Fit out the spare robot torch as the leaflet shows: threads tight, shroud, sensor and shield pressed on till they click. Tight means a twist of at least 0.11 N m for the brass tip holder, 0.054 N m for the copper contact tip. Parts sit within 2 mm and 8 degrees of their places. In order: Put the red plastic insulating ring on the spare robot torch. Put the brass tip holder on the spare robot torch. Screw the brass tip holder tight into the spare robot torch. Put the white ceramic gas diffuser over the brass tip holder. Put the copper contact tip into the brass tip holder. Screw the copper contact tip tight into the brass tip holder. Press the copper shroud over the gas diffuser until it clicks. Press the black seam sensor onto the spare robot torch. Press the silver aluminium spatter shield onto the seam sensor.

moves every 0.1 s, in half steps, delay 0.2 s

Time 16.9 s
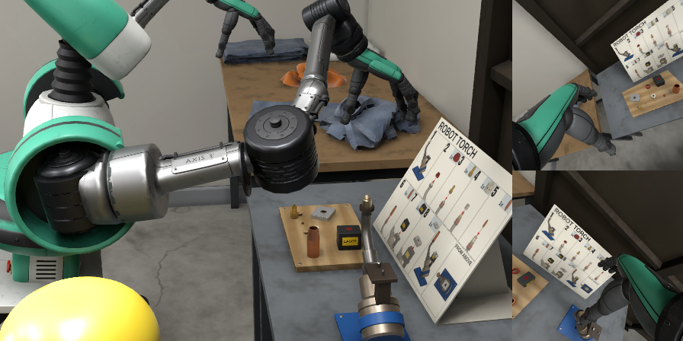C522 R550601561500600500597500523096t515488623i521606624m504606625r487607622l472604602e504587480 L490592651500600499403500478096t515512623i521394624m504394625r487393622l472396602e404599660

hold
R498490499e496482499 L498492499
R496474499e488456493 L496476499e507488498
R496454499501500498500e482430491 L496456499501500498500e511478498
R496446499e479426494 L496448499e523476496
R498452499e480430497 L498450499e523474496
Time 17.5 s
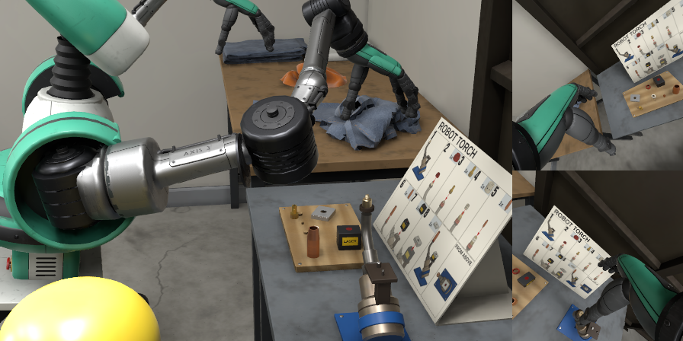C522 R550598561501600499597500523096t515488623i521606624m504606625r487607622l472604602e503584479 L490589651500600499403500478096t515512623i521394624m504394625r487393622l472396602e405598660

R502462501e484440498 L502462501e517474494
R504484500499500502500e488458498 L506482502499500502500e510484495
R504498501e494480498 Le510498497
L503504499
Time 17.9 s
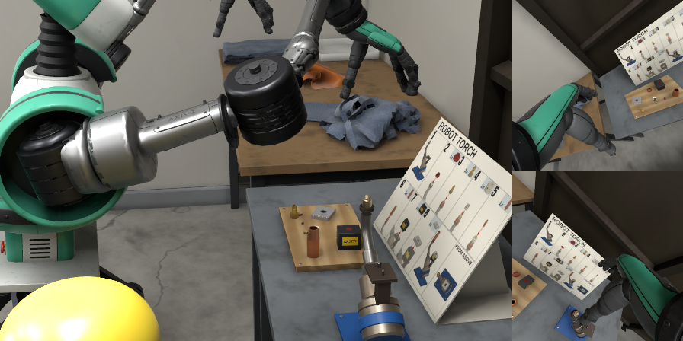C522 R550589561501600500597499523096t515488623i521606624m504606625r487607622l472604602e499569478 L489579651501600500403501478096t515512623i521394624m504394625r487393622l472396602e409593659

hold
hold
hold
hold
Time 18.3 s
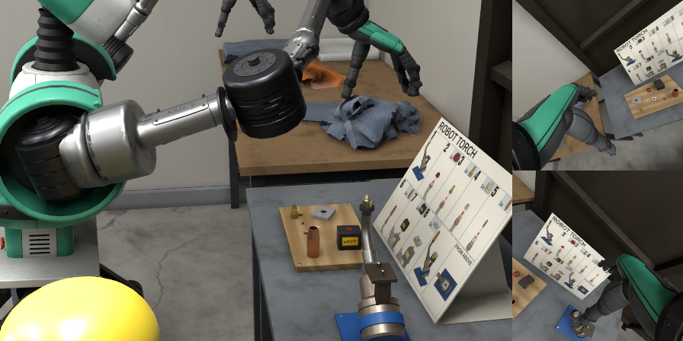C522 R550589561500600499597500523096t515488623i521606624m504606625r487607622l472604602e499567478 L490580651500600499403500478096t515512623i521394624m504394625r487393622l472396602e410593659

B501505499
B502514496
B503525493
B505534490
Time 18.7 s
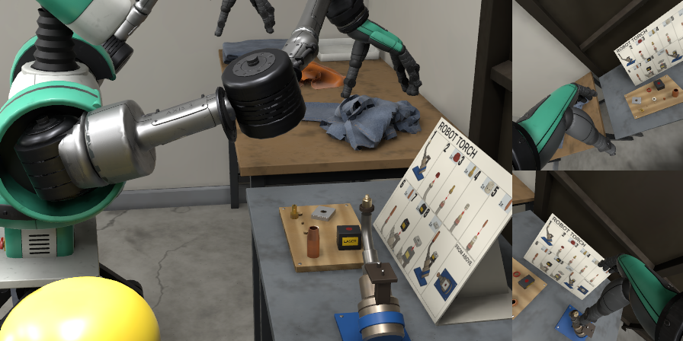C522 R550589561500600500597500523096t515488623i521606624m504606625r487607622l472604602e499567479 L490579651500600500402500478096t515512623i521394624m504394625r487393622l472396602e410593659

B507543488
B508551486
B508556484
B509560483
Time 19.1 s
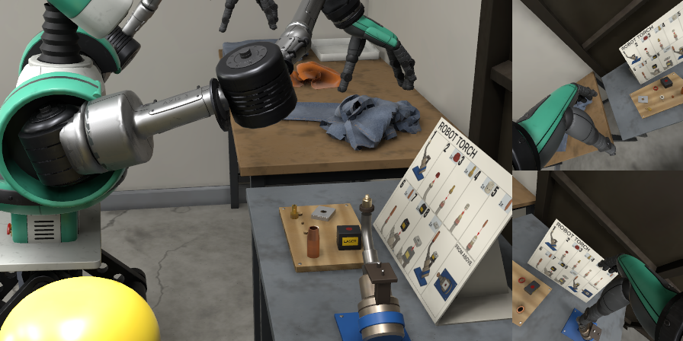C522 R550589572500600500598500520096t515488623i521606624m504606625r487607622l472604602e496567489 L492579664500600499402500481096t515512623i521394624m504394625r487393622l472396602e412593672

B510562482
B510563482
B510560482
B509557484
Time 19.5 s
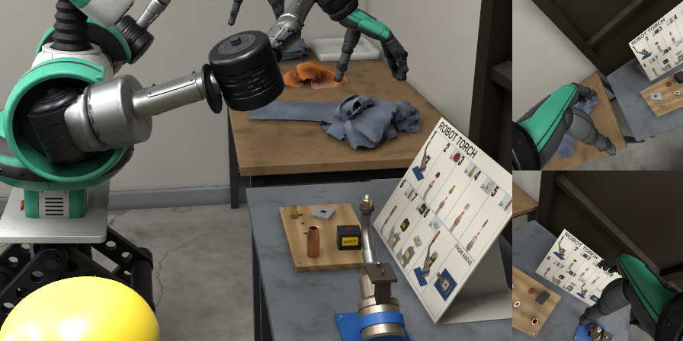C522 R550589587500600500599500516096t515488623i521606624m504606625r487607622l472604602e493567509 L496579682500600499401500485096t515512623i521394624m504394625r487393622l472396602e417593695

B508551486
B506545488
B505536490
B504527492
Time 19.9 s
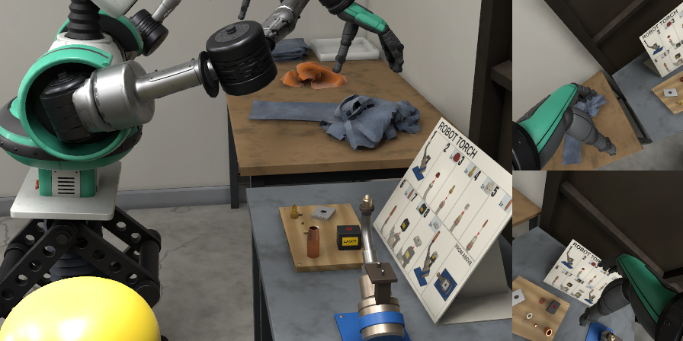C522 R551589607500600499599500511096t515488623i521606624m504606625r487607622l472604602e490567528 L502580703500600499401500490096t515512623i521394624m504394625r487393622l472396602e423593718

B503515495
hold
hold
hold
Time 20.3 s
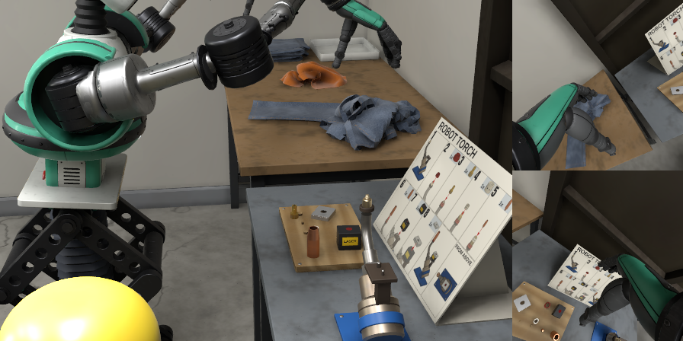C522 R552589614500600499600500509096t515488623i521606624m504606625r487607622l472604602e489567538 L505580712500600499400500492096t515512623i521394624m504394625r487393622l472396602e427593729

L498498500
hold
hold
hold
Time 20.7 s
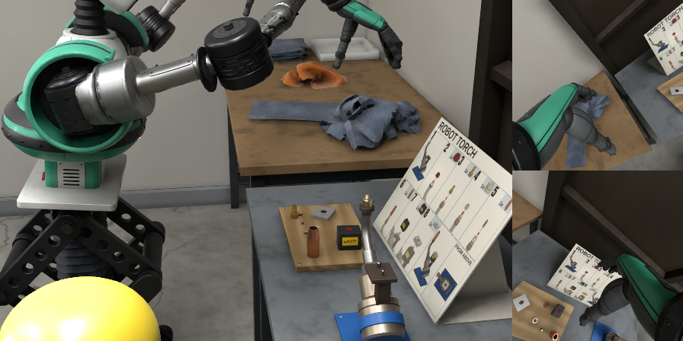C522 R552589612500600499600500509096t515488623i521606624m504606625r487607622l472604602e489567538 L505579710500600499400500492096t515512623i521394624m504394625r487393622l472396602e427593729

hold
hold
hold
E499500
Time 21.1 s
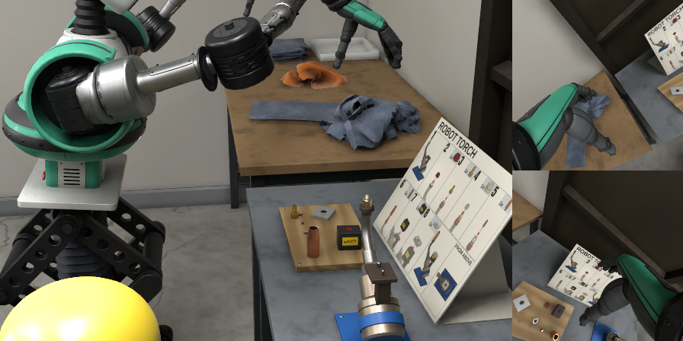C522 R552589612500600499600500509096t515488623i521606624m504606625r487607622l472604602e489567538 L505579710500600499400500492096t515512623i521394624m504394625r487393622l472396602e427593729

E486500
E459500
E430500
E413500
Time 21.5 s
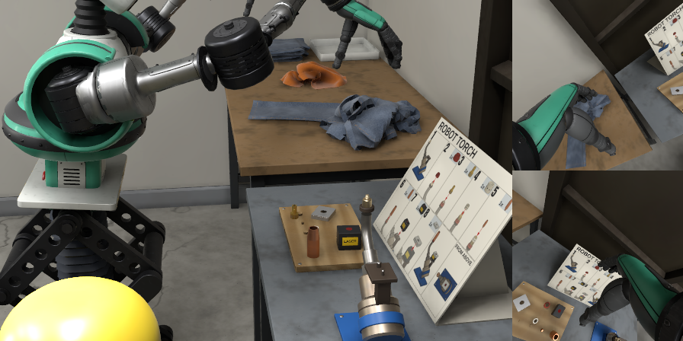C522 R552589613500600499600500509096t515488623i521606624m504606625r487607622l472604602e489567538 L505580710500600499400500492096t515512623i521394624m504394625r487393622l472396602e427593729

E420500
E445500
hold
hold
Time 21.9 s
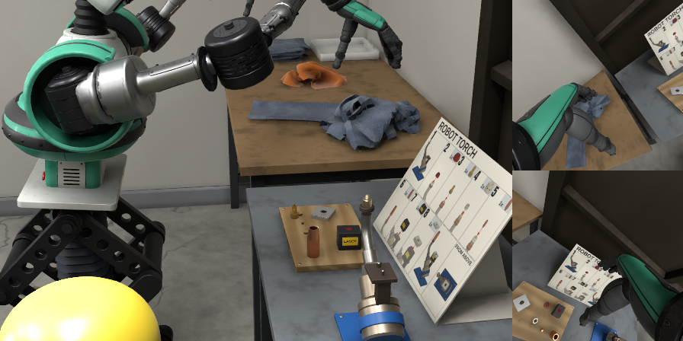C522 R552589613500600499600500509096t515488623i521606624m504606625r487607622l472604602e489567538 L505579710500600499400500492096t515512623i521394624m504394625r487393622l472396602e427593729

hold
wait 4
Ri499500500m500491500r500498500
Ri497500500m500470494r500475500l501490505
Ri495500500m501447474r501445484l504460505
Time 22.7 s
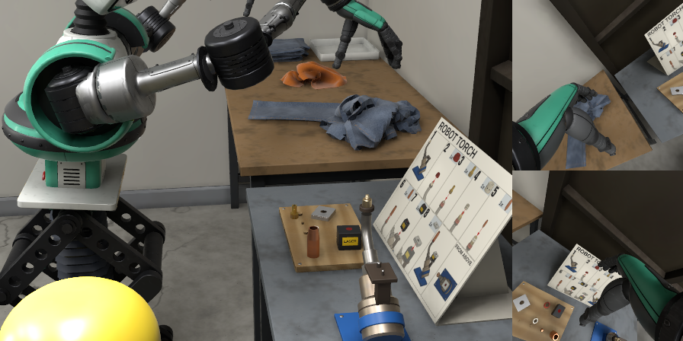C522 R552589613500600499600500509096t515488623i521606624m504606625r487607622l472604602e489567538 L505579710500600499400500492096t515512623i521394624m504394625r487393622l472396602e427593729

Ri495500500m502449453r502441459l507438483
Rm502470457r502462446l506448457
Rr501487462l503476456
Rr501499484l500498473
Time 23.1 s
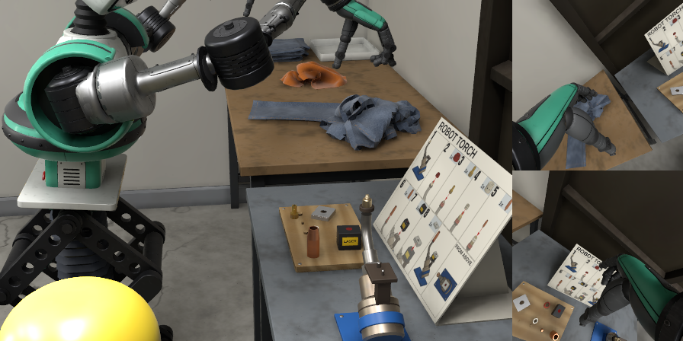C522 R552589613500600499600500509076t515488623i516605624m505553600r488552605l476562606e489567538 L505579710500600499400500492096t515512623i521394624m504394625r487393622l472396602e427593729

Rl500500493
Rr500500499l501500498
Rr500500499l501500498
R498500502502500502500l501500498
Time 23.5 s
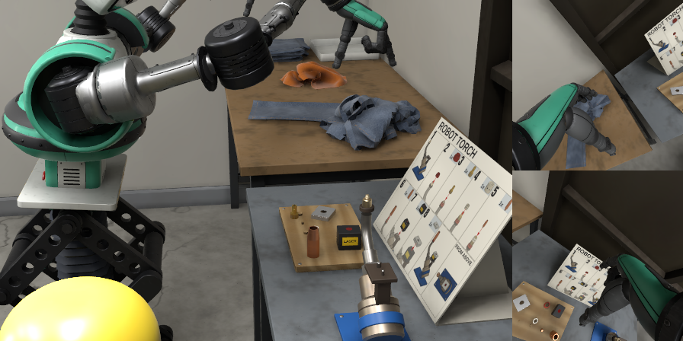C522 R552589612500600499600500509072t515488623i515605624m506543575r490540567l478539562e489567538 L505579710500600499400500492096t515512623i521394624m504394625r487393622l472396602e427593729

R495504507507502503500l500500499
R491508516513504506500e500498498
R486510525520504510500l500501500e499502494
R480512534528506517500e499500496
R475514541535510524500e502506498
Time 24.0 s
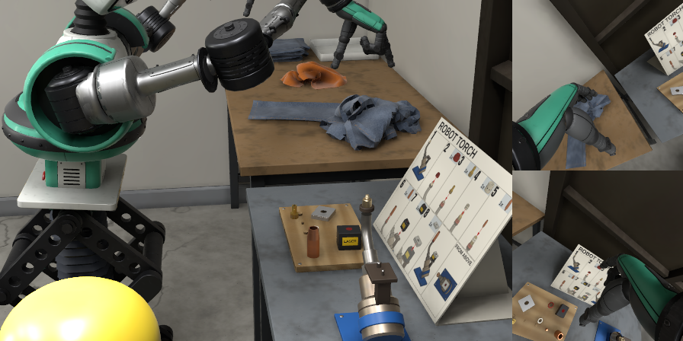C522 R551590614498600504600501508072t515488623i515605624m506543575r490540566l479538560e489567538 L505580710500600499400500492096t515512623i521394624m504394625r487393622l472396602e427593729

R469512551542516529500e499502494
R464510556549520535500e500508492
R459502561555524543500e500506492
R455496563559528552500e500508492
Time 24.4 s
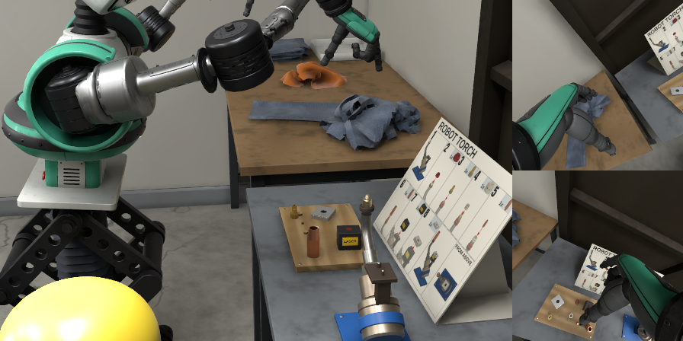C522 R546592623484595527599515503072t515488623i515605624m506543575r490540566l479539560e489568537 L505580710500600499400500492096t515512623i521394624m504394625r487393622l472396602e427593729

R453486566562534559500e498504488
R455476565564540569500e501510486
R462464560564544581500e501510486
R472456554564548592500e502514487
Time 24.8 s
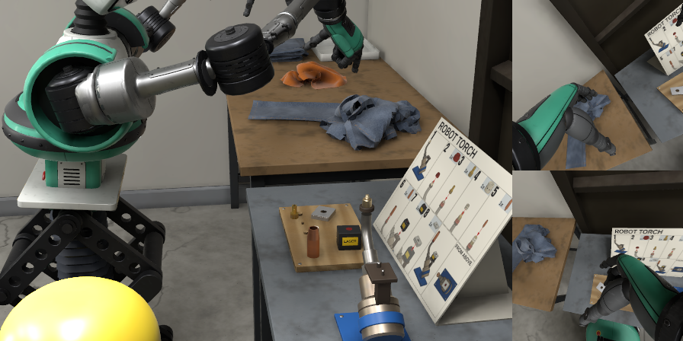C522 R536591638465568565588548497072t515488623i515605624m506543575r490540566l479539560e489569535 L505580710500600499400500492096t515512623i521394624m504394625r487393622l472396602e427592729

R484448546562552602500e499510484
R497446537562554612500e501516486
R517452525562556623500e501520484
R536466516559558631500e501524484
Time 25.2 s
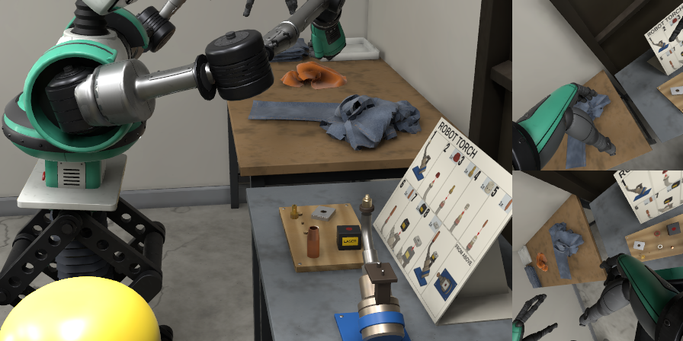C522 R530581650469510594543590505072t515488623i515605624m506543575r490540566l479539560e489571533 L505580710500600499400500492096t515512623i521394624m504394625r487393622l472396602e427593729

R553490502559562639500e500530480
R569526489557564640500e503540481
R575564478552566635500e500542480
R571598466546566626500e501542484
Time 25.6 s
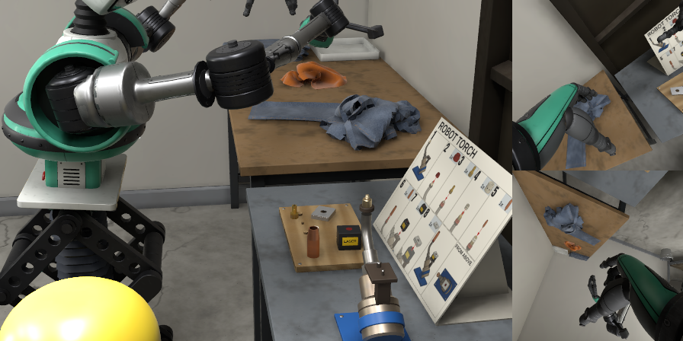C522 R538572654524465591467585542072t515488623i515605624m506543575r490540566l479539560e490575530 L505580710500600499400500492096t515512623i521394624m504394625r487393622l472396602e427593729

R561620456541566619500
R549638446536568613500
R537646438531570612500
R524650432529572611500e499534494
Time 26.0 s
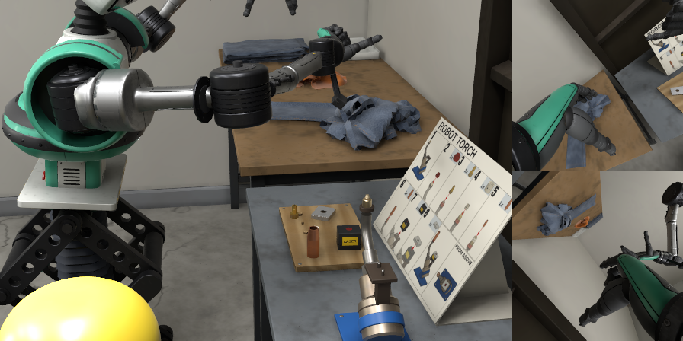C522 R555590647583491556447520582072t515488623i515605624m506543575r490540566l479539560e490583526 L505580710500600499400500492096t515512623i521394624m504394625r487393622l472396602e427593729

R510642433526572607500e500526500
R495626440523568599500
R484604448521562590500
R476586458517554580500
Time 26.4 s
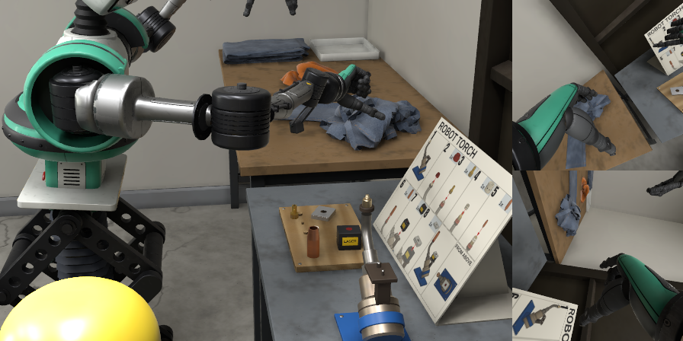C522 R561621633584552517496476597072t515488623i515605624m506543575r490540566l479539560e489591524 L505580710500600499400500492096t515512623i521394624m504394625r487393622l472396602e427593729

R471568467513548571500
R467556476512542563500
R466544482510536553500
R467534488507530548500e501502506
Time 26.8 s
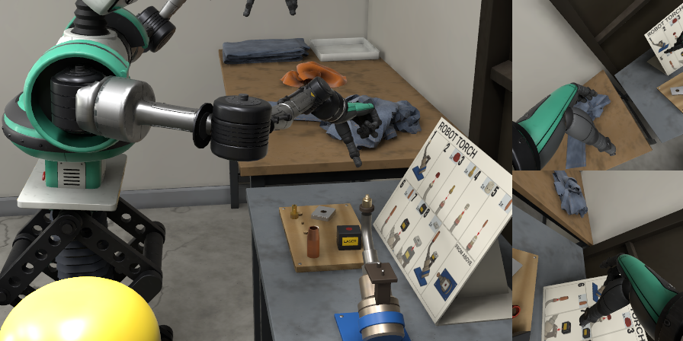C522 R555641623545590500547477585072t515488623i515605624m506543575r490540566l479539560e489595525 L505579710500600499400500492096t515512623i521394624m504394625r487393622l472396602e427593729

R470524491505524540500
R475518495504520532500
R480514494502514522500
R487506496501508514500
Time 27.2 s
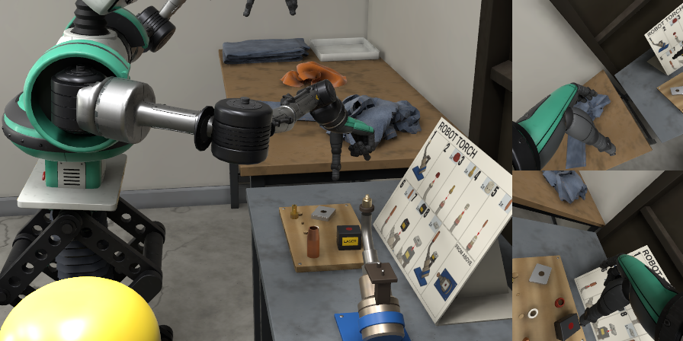C522 R547649620512599499570492571072t515488623i515605624m506543575r490540566l479539560e489596526 L505579710500600499400500492096t515512623i521394624m504394625r487393622l472396602e427593729

hold
R498500500500502502500
hold
hold
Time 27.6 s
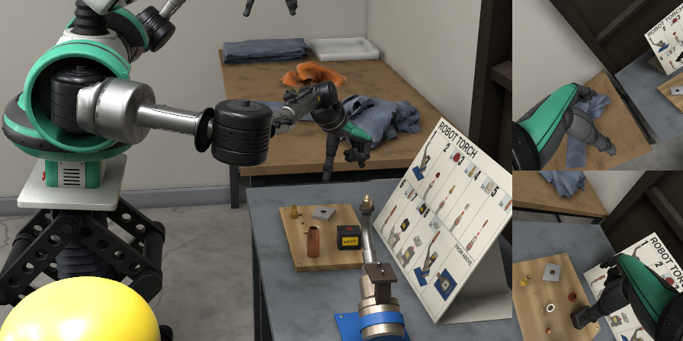C522 R544651619500600500575500566072t515488623i515605624m506543575r490540566l479539560e489597526 L505579710500600499400500492096t515512623i521394624m504394625r487393622l472396602e427593729

hold
R500502500i500498501
R500512500t500506502i500488502
R500526500t500511501i500483499
R498540500t500511501i500486497
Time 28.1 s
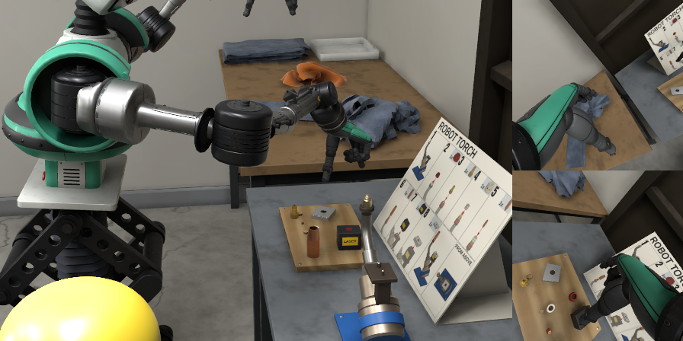C522 R544652620500600500575500566071t515488623i515604624m506543575r490540566l479539560e489597526 L505579710500600499400500492096t515512623i521394624m504394625r487393622l472396602e427593729

R498550498t500510500i500490490
R500560498t500509495i501490484
R500566500t500511489i501489487e498524509
R498572500t500512483i501492492e498524511
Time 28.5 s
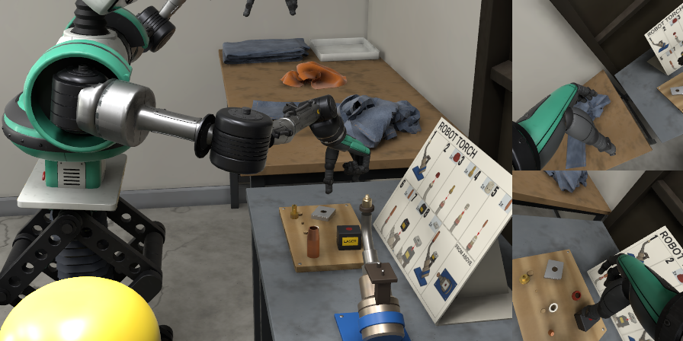C522 R544660620500600500575500566047t515501624i515584618m506543575r490540566l479539560e489601527 L505579710500600499400500492096t515512623i521394624m504394625r487393622l472396602e427593729

R500570500t500510486i500497498
R498566498t500506496i500498499
R500556500t500505501i501493498m500500498r500500499l500500498
R500548500t500500499i500499500m500500499r500501500l500500499
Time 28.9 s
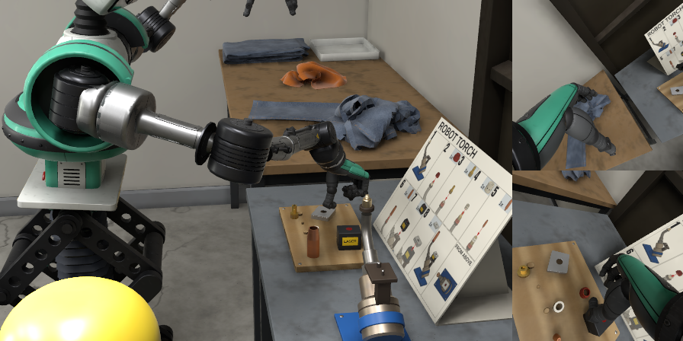C522 R544673620500600500575500566029t516515609i516574607m506543575r490540566l479539560e489606529 L505580710500600499400500492096t515512623i521394624m504394625r487393622l472396602e427593729

R500540500t501500497r500501500
R500530500m500500501r500500501l500500501
R498524500t501502499
R500512498t500507498i501494498m500500499r500500499l500500499
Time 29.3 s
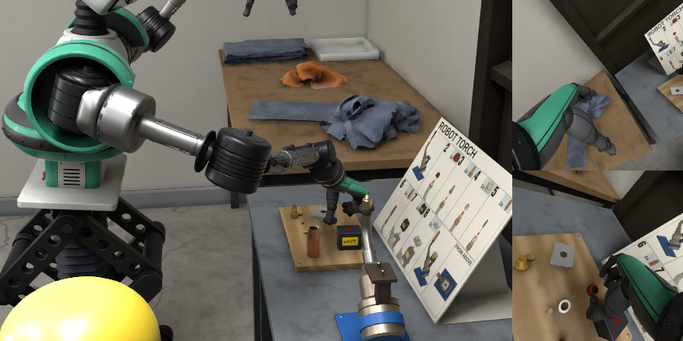C522 R544684620500600500575500566025t516518607i517573607m506543574r490541566l479539559e488611531 L505579710500600499400500492096t515512623i521394624m504394625r487393622l472396602e427593729

Rt500513497i502487496m500500497r500500497l501500497
Rt500500501i500501500m500500501r499500500l501500500
Rt500496501i499506502m500500502r500500501l500500501
hold
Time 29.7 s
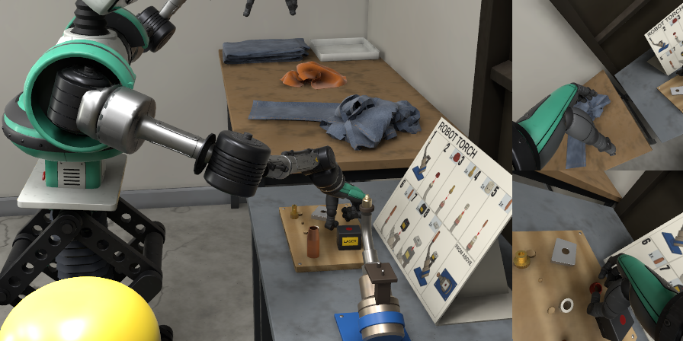C522 R544686619500600500575500566012t516527605i518565605m506543572r490540564l479539558e487613532 L505579710500600499400500492096t515512623i521394624m504394625r487393622l472396602e427593729

hold
R504506497
R507514493
R508520490
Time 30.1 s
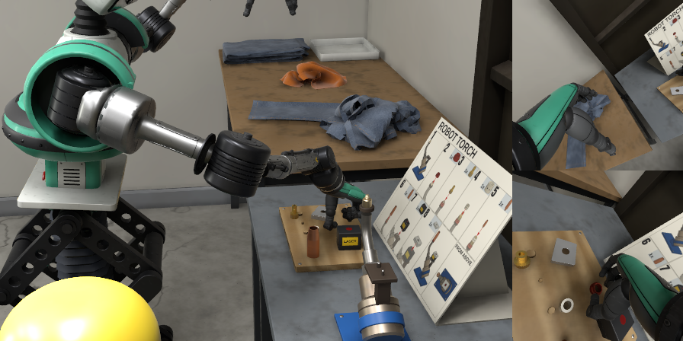C522 R544686619500600500575500566022t516521606i517573607m506543575r490540566l478539559e487613532 L505579710500600499400500492096t515512623i521394624m504394625r487393622l472396602e427593729

R507518493
R503514495
R502512498
hold
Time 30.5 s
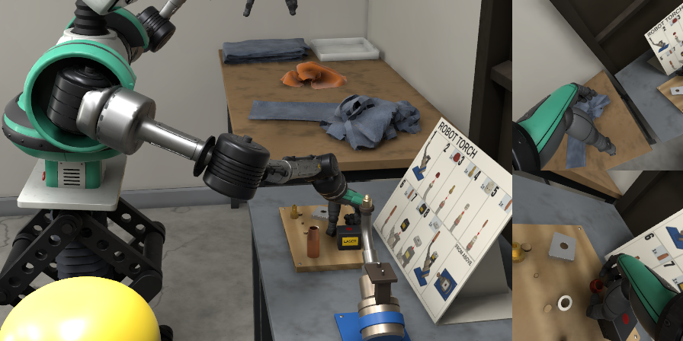C522 R545690618500600500575500566023t517521606i517573607m506543575r490540566l478539559e487614532 L505579710500600499400500492096t515512623i521394624m504394625r487393622l472396602e427593729

hold
hold
Rt500505500i500495500
hold
hold
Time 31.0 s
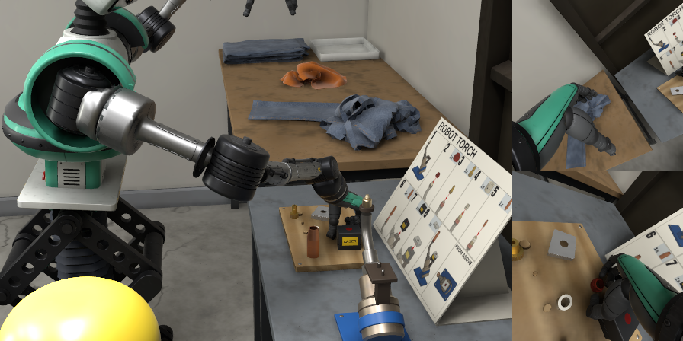C522 R546691618500600500575500566022t517521606i517573607m506543575r490540566l478539559e486615533 L505579710500600499400500492096t515512623i521394624m504394625r487393622l472396602e427593729

Rt501502500i501496500
Ri501496500
Rt500501500i500496500
Rt500501500i500500501
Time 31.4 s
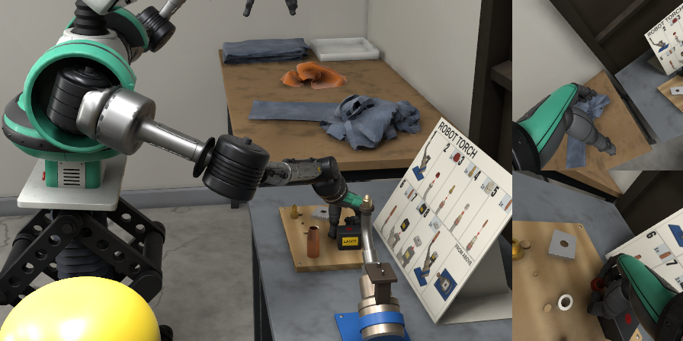C522 R546691618500600500575500566014t517526606i518567607m506543575r490540566l478539559e486615533 L505579710500600499400500492096t515512623i521394624m504394625r487393622l472396602e427593729

Ri500499500m500500499r500500499
Rt500503499i500498499m500500497r500500497l501500497
Ri500497499
R500492500t500504499i500495499m500500497r500500497
R500478500i501495499m500500497r500500497l500500498
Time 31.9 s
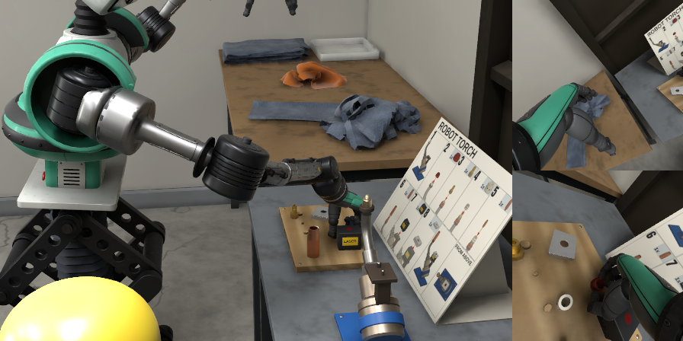C522 R546691618500600500575500566013t517527606i518565607m506543574r490540565l479539559e486615533 L505579710500600499400500492096t515512623i521394624m504394625r487393622l472396602e427593729

R500456500500498500500m500500497l500500498e506472489
R497436496m500500497r500500497l500501498
R491412494500496500500m500500497r500500497l500501498
R484396489500494502500
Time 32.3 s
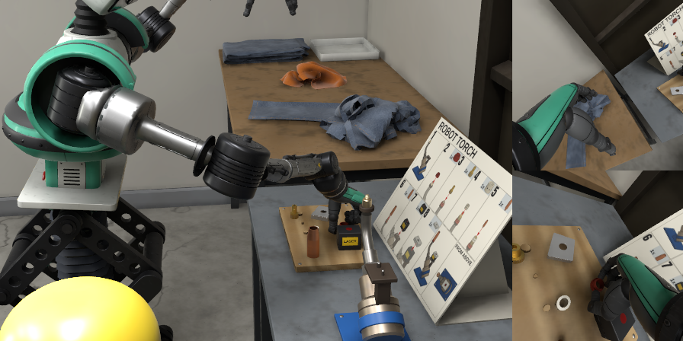C522 R546687618500600500575500566012t517527607i518565608m506543570r490540561l479539555e487613531 L505580710500600499400500492096t515512623i521394624m504394625r487393622l472396602e427593729

R476382482500490502500m500500497r500501498l500501498
R467374474500486502500e494438446
R459372465500482500500e487436441
R456372460498478500500m500501499r499501499e481438441
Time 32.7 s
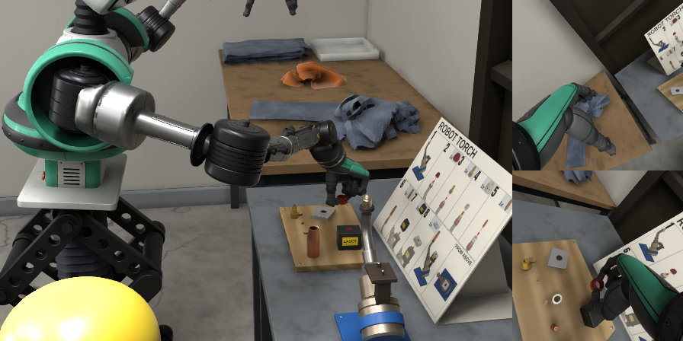C522 R543668616500600500573500569011t517528607i518565608m506543566r490541558l478541553e487604524 L505580710500600499400500492096t515512623i521394624m504394625r487393622l472396602e427593729

R453376454498474502500
R452380448500472502500
R452382442500472502500
R453384434498470502500
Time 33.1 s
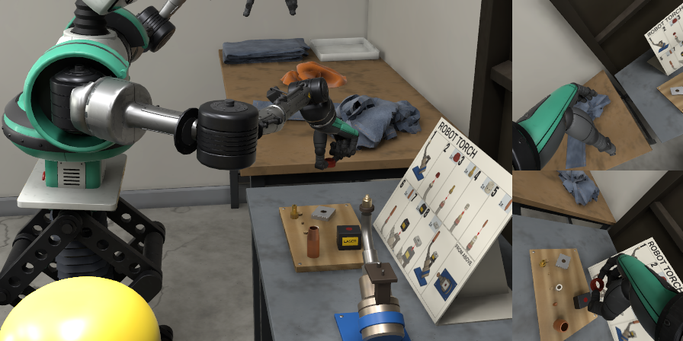C522 R534643608501600500562500578012t517528607i518565608m506544564r490542557l478541552e484592511 L505580710500600499400500492096t515512623i521394624m504394625r487393622l472396602e427593729

R455390425498470502500
R460396416500470502500e452474448
R472406404500470502500e450476452
R485418391498472502500
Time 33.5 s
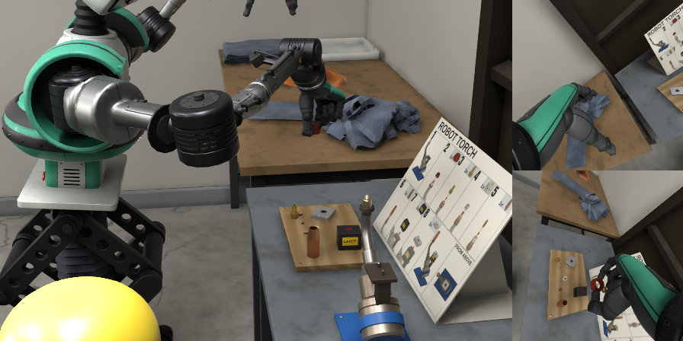C522 R525620595501600500545500589012t517528607i518565608m506544564r490542557l478541552e475586500 L505579710500600499400500492096t515512623i521394624m504394625r487393622l472396602e427593729

R508442380499474504500
R533472376501476504500
R557510383500478502500
R576542396500480502500
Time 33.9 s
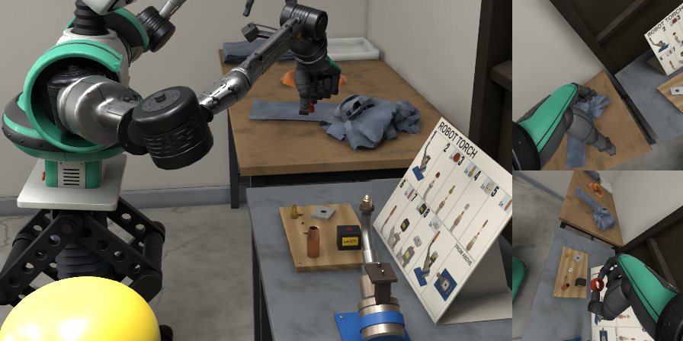C522 R521603574501600500528500596012t517528607i518565608m506544564r490542557l478541552e465583490 L505579710500600499400500492096t515512623i521394624m504394625r487393622l472396602e427593729

R580566416498484502500e517514513
R575578435498490500500
R562582452498494498500
R549582466
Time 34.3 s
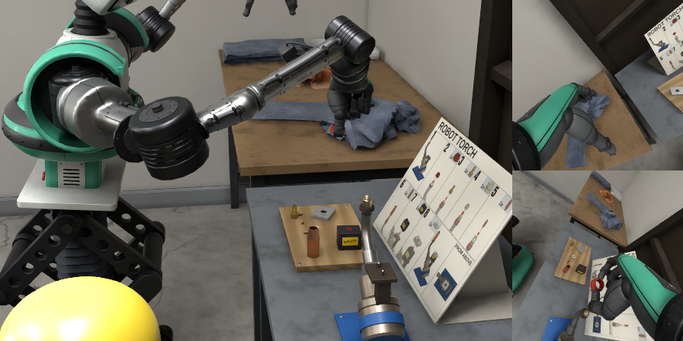C522 R535610553499600501514499599012t517528607i518565608m506544564r490542557l478541552e465586490 L505579710500600499400500492096t515512623i521394624m504394625r487393622l472396602e427593729

R535574479
R522562490
R511550494
R504536497
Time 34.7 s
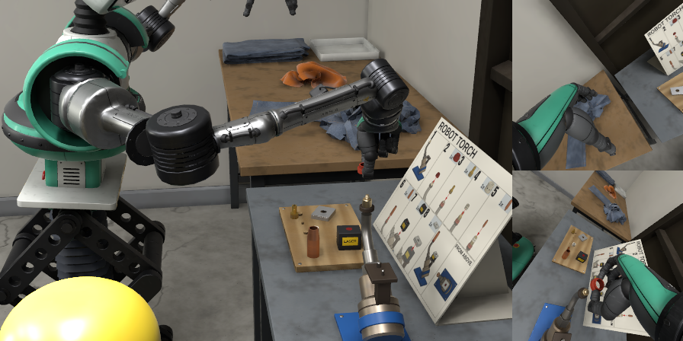C522 R545625546500600500512500599012t517528607i518565608m506544564r490542557l478541552e469590494 L505579710500600499400500492096t515512623i521394624m504394625r487393622l472396602e427592729

R500522500
hold
hold
hold
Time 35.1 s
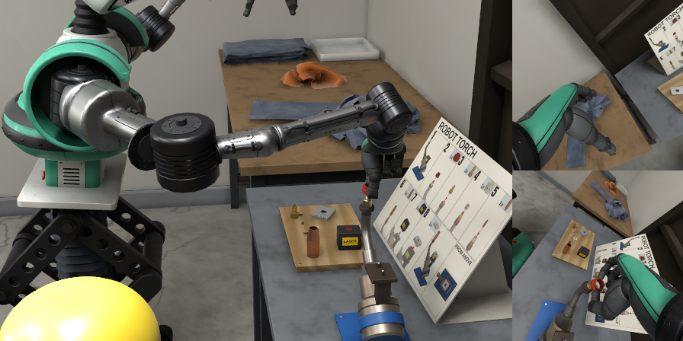C522 R547633545500600500512500599012t517528607i518565608m506544564r490542557l478541552e469593494 L505579710500600499400500492096t515512623i521394624m504394625r487393622l472396602e427592729

R496502501
R494506499498500500500
R494508499
R496506501
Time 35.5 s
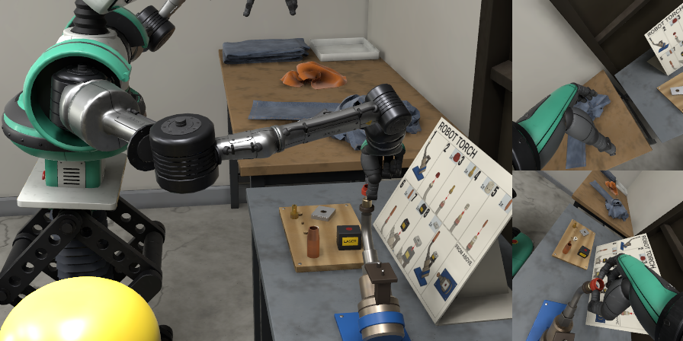C522 R547634545500600500512500599012t517528607i518565608m506544564r490542557l478541552e469593494 L505579710500600499400500492096t515512623i521394624m504394625r487393622l472396602e427592729

R498504500
hold
R500500500
hold
